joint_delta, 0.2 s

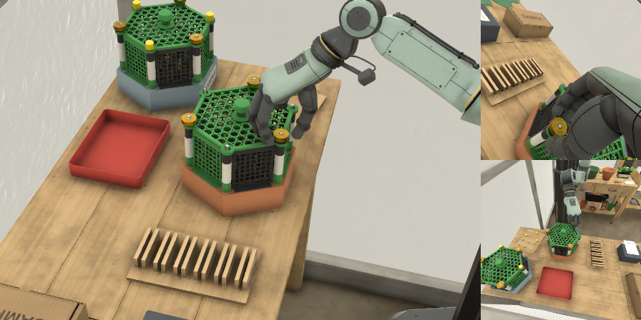R joints 66 -4 113 24 -79 -38, 341 -356 188, 2 -1 -100, 90 -44 2, 35, tips 19 29 149, 31 83 150, 8 83 150, -13 49 80. Torso joints 834. Camera 1018 432 1038, -44 -60 -67, -82 57 3

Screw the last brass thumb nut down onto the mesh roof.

R532551444587404320501t500500500i500500500m500500500r500500500
